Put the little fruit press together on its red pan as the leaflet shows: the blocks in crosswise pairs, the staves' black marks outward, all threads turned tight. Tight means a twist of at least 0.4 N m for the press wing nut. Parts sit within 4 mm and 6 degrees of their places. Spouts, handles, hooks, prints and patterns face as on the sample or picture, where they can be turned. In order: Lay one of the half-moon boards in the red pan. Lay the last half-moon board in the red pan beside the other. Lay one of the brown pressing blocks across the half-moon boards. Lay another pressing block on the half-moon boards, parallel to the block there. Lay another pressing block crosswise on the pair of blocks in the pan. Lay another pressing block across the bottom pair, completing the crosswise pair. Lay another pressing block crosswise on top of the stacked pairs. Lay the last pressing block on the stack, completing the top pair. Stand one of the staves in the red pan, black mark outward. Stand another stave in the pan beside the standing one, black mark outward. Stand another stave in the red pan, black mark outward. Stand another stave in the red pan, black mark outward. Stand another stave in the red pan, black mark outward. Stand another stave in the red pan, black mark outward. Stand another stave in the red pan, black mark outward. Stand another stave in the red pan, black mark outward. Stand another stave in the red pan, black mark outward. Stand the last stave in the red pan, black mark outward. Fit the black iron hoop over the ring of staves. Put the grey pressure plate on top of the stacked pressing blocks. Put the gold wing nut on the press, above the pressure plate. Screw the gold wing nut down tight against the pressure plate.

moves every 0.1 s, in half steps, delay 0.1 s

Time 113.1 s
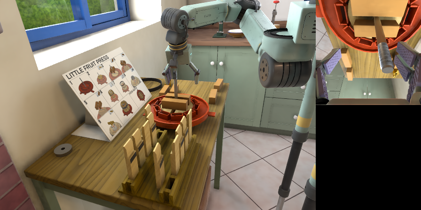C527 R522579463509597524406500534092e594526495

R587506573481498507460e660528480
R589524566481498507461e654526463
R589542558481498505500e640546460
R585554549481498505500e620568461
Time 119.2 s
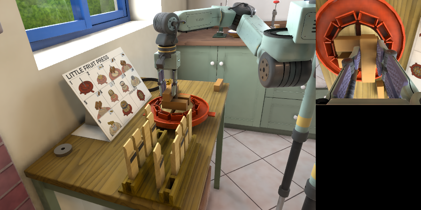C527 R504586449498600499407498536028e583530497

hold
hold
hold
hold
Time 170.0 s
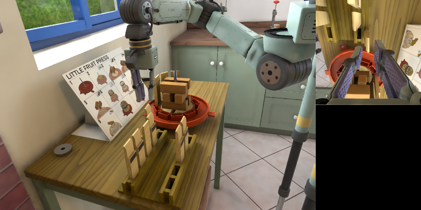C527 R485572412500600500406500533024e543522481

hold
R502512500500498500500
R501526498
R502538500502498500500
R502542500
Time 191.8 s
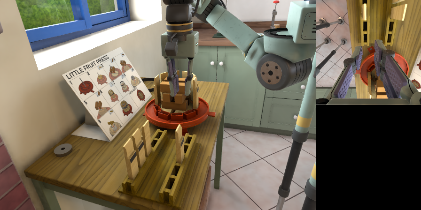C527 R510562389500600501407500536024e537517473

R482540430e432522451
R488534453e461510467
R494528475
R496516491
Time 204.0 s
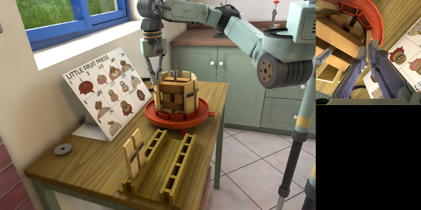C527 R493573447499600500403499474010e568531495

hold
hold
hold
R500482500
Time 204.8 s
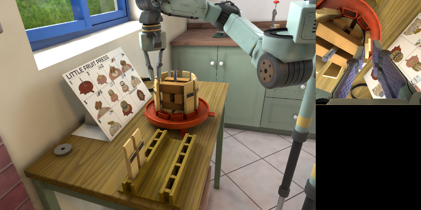C527 R492565441499600500402499481017e564525492

R479494400500524500500
R480506398500526500500
R479508394500526500500e427482457
R480508398500524500500e421498458
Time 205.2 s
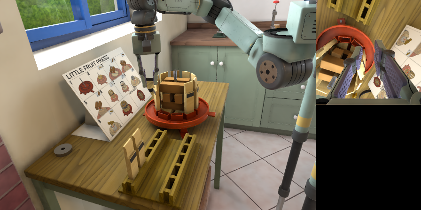C527 R488565420499600501400499499024e551519483

R478508398498524500500e422500452
R478508396498526500500e419510448
R480508396498526500500e421508442
R480508396498526500500e428500436
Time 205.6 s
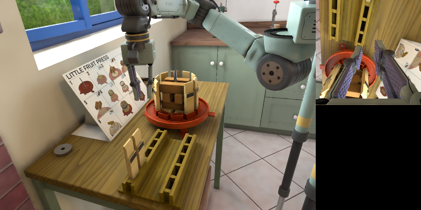C527 R483566398500600501401500517024e533520472

R481508402498524500500e430512435
R483512409498522500500e437516438
R484518421500520500500e451510444
R489520449500514500500e472502464
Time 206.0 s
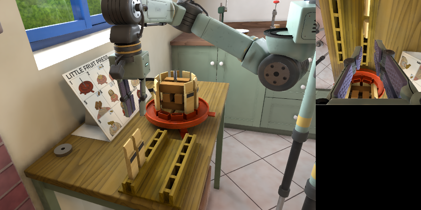C527 R479569380500600500405500532024e521521459

R495520472498510500500
R498512492
hold
R500500500
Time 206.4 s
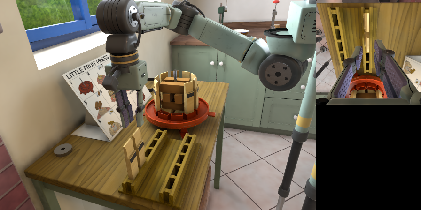C527 R479572376500600500407500537024e519522457

hold
R500502500
R502514500502498500500
R501526498
R501536498500498502500
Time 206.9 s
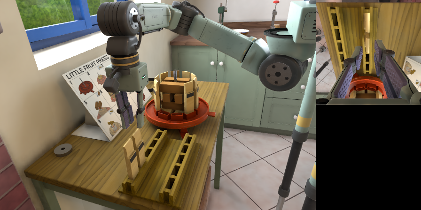C527 R479574376500600501407500536024e518523456

R502540500
R500534502
R500524500500500500477
R500514500
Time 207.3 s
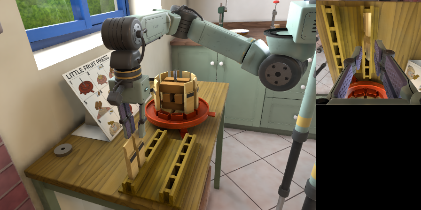C527 R479581376499600500406499535024e518526457

R500508500
hold
hold
R500500500
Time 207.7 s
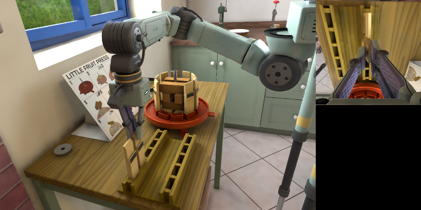C527 R479582376500600500406499535008e518526458

hold
hold
hold
R500478500
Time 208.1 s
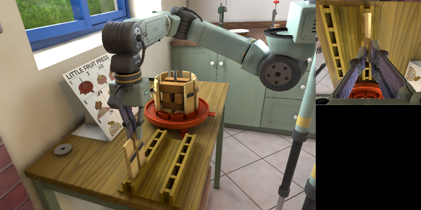C527 R479582376499600500406499535008e518526458

R500452500
R503424503500504500500
R507410511500510500500
R518428529500522500500e527472516
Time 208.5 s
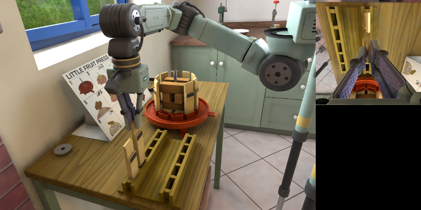C527 R480569377499600500408499538007e520520457

R529460548500534498500e526504539
R535484563500540498500e535514555
R536492567500540498500
R538494569502542500500
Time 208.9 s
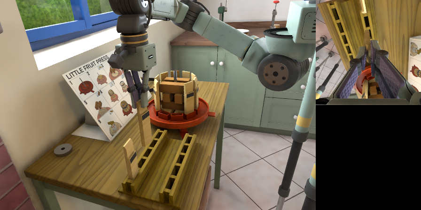C527 R486563388500600500420500561007e528520467

R540496568502542500500
R538496567500540498500
R538498567500540498500
R538498567500540500500
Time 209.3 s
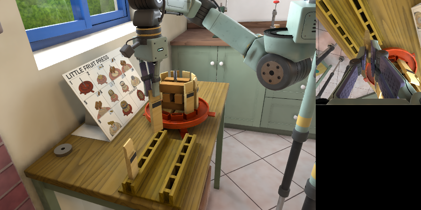C527 R494562402500600500442500581007e542518478

R538498567502540500500
R535498565501540498500
R535502565500540498500
R535504563500540500500
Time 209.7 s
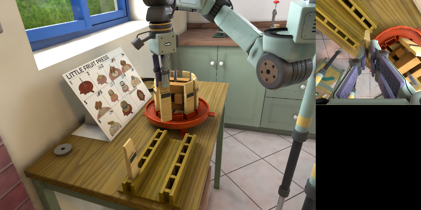C527 R502562416500600500467500595007e557518486

R535506563500540500500
R533508564502540500500
R527512559500538498500
R520516545500530498500
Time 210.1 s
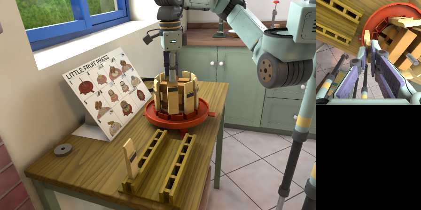C527 R509564429499600500496500600007e573519491

R512516530502522500500
R506510515502512500500
hold
hold
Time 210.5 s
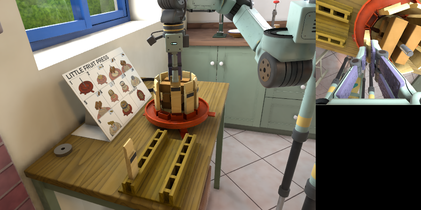C527 R510566433500600500506500600007e577519492

hold
R500508500502498500500
R500516500
R500518500
R500518500
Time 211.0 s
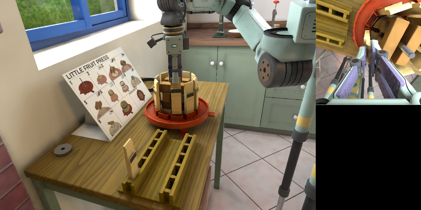C527 R510568433500600501505499600007e577520492

R500522500
R500526500
R500522500
R500514500500500502510
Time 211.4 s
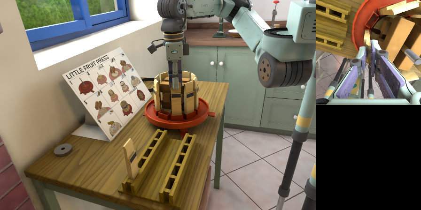C527 R510573433500600501505499600007e577522493

R500506500500500500508
hold
R500500500
hold
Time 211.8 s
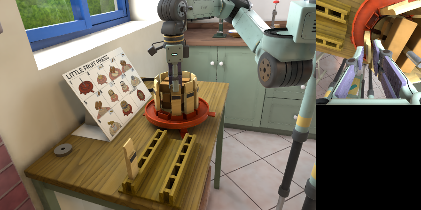C527 R510574433500600501505499600018e576522493

hold
hold
hold
R500480500
R499460496500498500500e495492495
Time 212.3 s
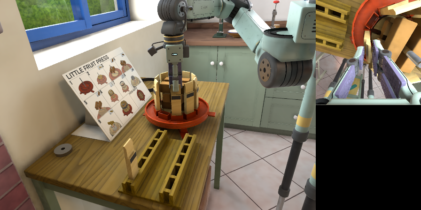C527 R510573433500600501505499600016e577522493

R488452478500486500500
R479462458500474500508
R468478438500466500500
R463492429500462500500
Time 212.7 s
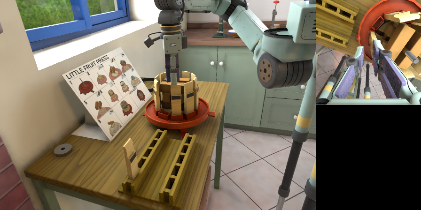C527 R506565425500600501490499599023e567519490

R460502425500462500500
R460504425500462500500
R460504424500460500500
R460504424498462500500
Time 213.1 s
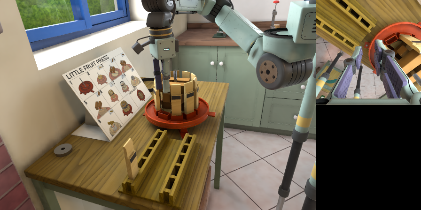C527 R498565410500600502462499593024e549518482

R460506425498462500500
R460504425498462500500
R460504424498462500500
R460504424498462500500
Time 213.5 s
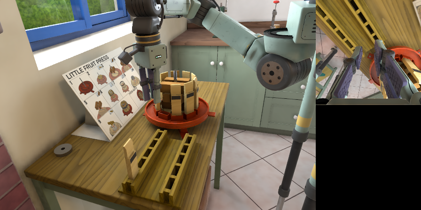C527 R490566394501600501439500579024e534518471

R460506425499462502500
R462506425499462502500
R462504425500462502500
R463506427500464500500
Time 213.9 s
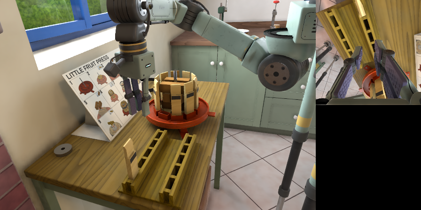C527 R482567378500600501419500559024e521520458

R464510431498464500500
R466516440498466500500
R477518458499476502500
R488520476499484502500
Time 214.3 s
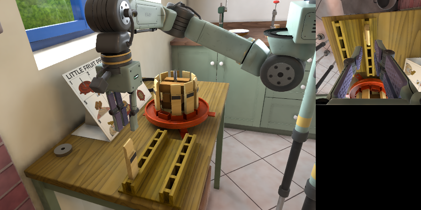C527 R475570366501600501408500539024e513523447

R496512491
hold
hold
hold
hold
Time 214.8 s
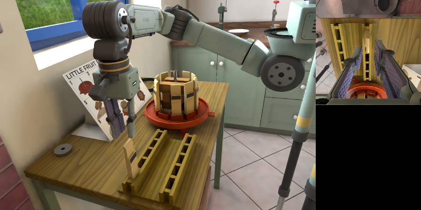C527 R475572365500600500407500536024e512524446

R500512500
R502526500500502500500
R502538500
R500540500500502500500
R500534500
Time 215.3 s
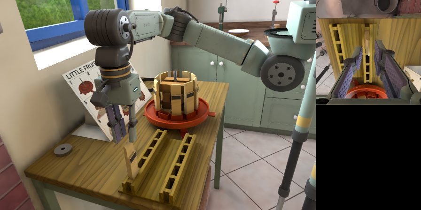C527 R475577365500600500407500537024e511527447

R500524502500500500477
R500514500
R500508500
hold
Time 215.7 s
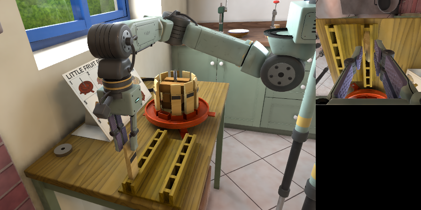C527 R475582365500600500407500537017e511529447

hold
hold
hold
hold
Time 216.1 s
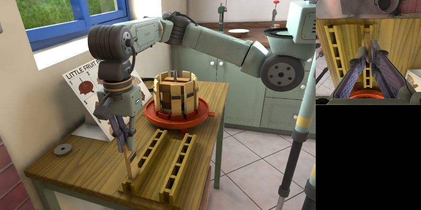C527 R475582365500600500407500537008e511529448

R500476500
R500452500
R500424502500504500500
R504416509500512500500
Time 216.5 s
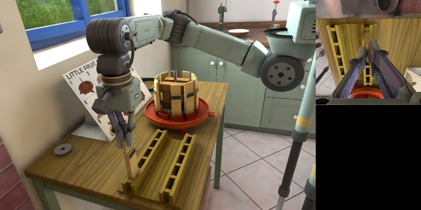C527 R475576365500600500407500537007e512525447

R508430525500524500500
R514460540500534500500
R517484549500538498500
R520490555500540498500
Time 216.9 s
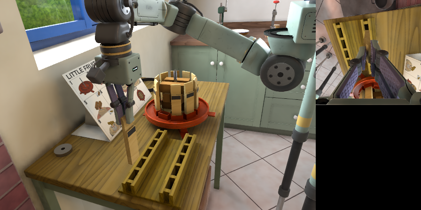C527 R477564371499600500416500554007e518519452

R521494557502542500500
R521496557502542500500e534496545
R519496557500540500500e524518545
R519496557500540498500e524524547
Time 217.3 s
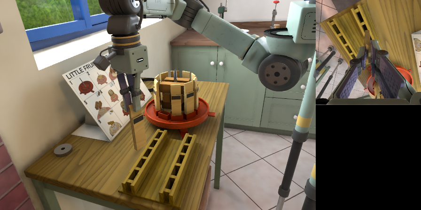C527 R481562382500600500435500576007e525518462

R521498559500540498500e534510545
R521498559502540500500e542496543
R521496559502540500500e547490540
R520496555500540500500
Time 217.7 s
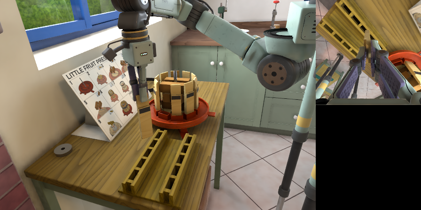C527 R485562395499600500460500592007e533519471

R518498555500540500500
R519498557500540500500
R521500559501540498500
R521500557501540498500
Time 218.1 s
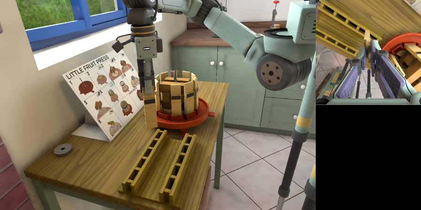C527 R489561406499600500488500599007e544517478

R519500557500540500500
R519500557500540500500
R518502555500540500500e546506527
R518502555502540500500e535526530
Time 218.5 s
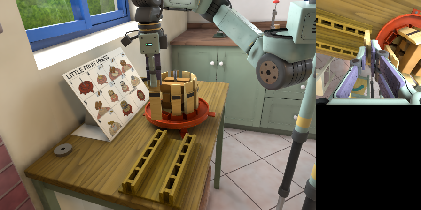C527 R493562418500600500517500599007e555517484

R518506553500540500500e536526528
R518508553500540498500e545512522
R518508553500540498500e550502518
R515512552502540500500
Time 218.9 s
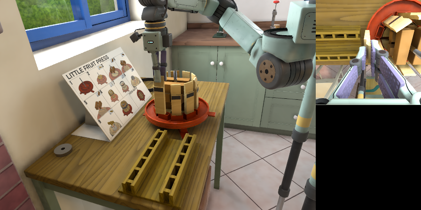C527 R497563429500600500544500590007e564521489

R510514541502532500500
R507514529500524500500
R504510516500514500500
hold
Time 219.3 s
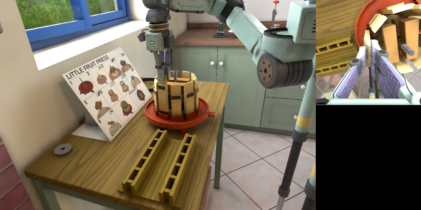C527 R499566437500600500562500578007e570521491

hold
hold
R498508500
R498516500502498500500
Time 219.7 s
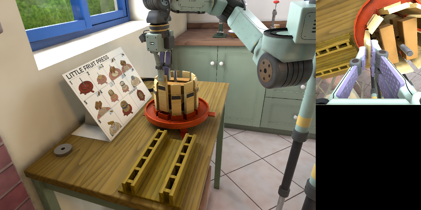C527 R499566437500600500563500577007e570521491

R500518498
R500518498
R500522500
R500526502
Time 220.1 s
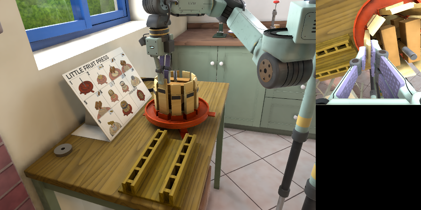C527 R499570437500600501563499578007e569522492

R500522500
R500516500500500500510
R500508500500500500508
hold
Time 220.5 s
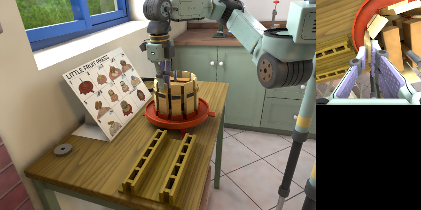C527 R499574437500600501563499578010e570523492

hold
hold
hold
hold
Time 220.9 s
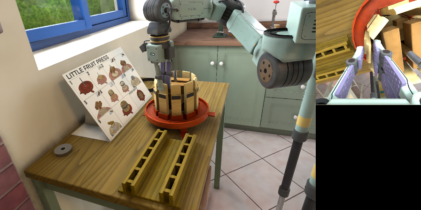C527 R499574437500600501563499578018e570523492

hold
hold
hold
hold
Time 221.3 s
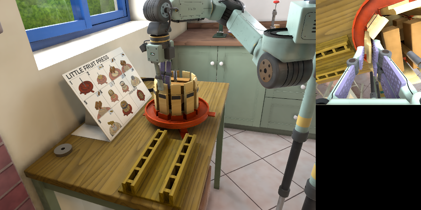C527 R499574437500600501563499578016e570523492

R500480500
R499460504500498500500
R497452530500488500500
R494458559500474500509
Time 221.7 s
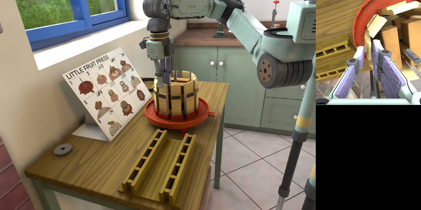C527 R499569438500600501561499579016e571522492

R493478584500466500500
R492496599500464500500
R490508608500462500500e531532517
R490510608500462500500e531512509
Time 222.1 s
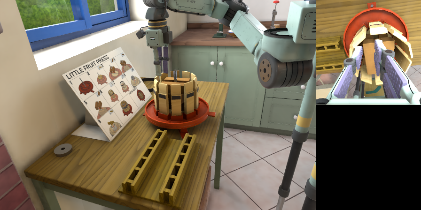C527 R498565456500600500541500591025e576528495

R490512608502462500500e526508506
R492514605502462500500e527496501
R491520603502462500500e519500501
R490522599500462502500
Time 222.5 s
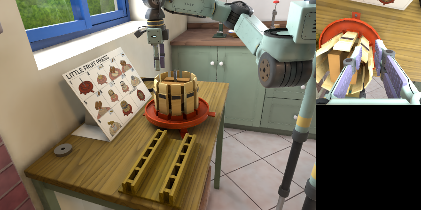C527 R496568478501600500515500599025e581528496

R489530596500462502500
R489536594502462500500e505510503
R490542589502462500500e498502500
R489544585502462501500
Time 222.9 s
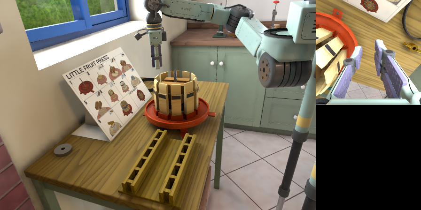C527 R494574498501600500488500599025e582532497

R488552582500462502500
R489558577502462501500
R488564573502462501500
R487570571502462501500
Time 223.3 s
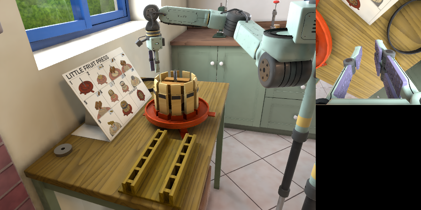C527 R492585514500600500462500592025e579539499

R489570561502464500500
R490564550502470500500
R492548533500478502500
R493532520500486502500
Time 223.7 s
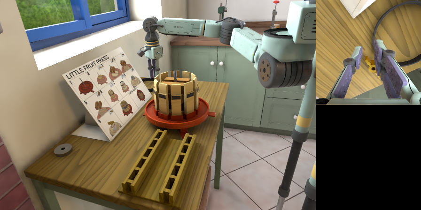C527 R490598526501600500441501581025e575546499

R497516511
R499506504502498500500
hold
hold
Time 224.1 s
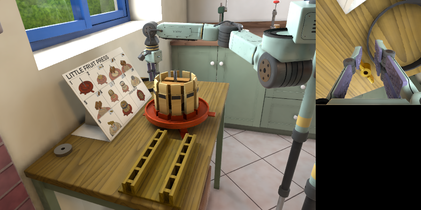C527 R489601528500600500437500578025e574548499

R500512498
R498526499
R498538499
R500540498
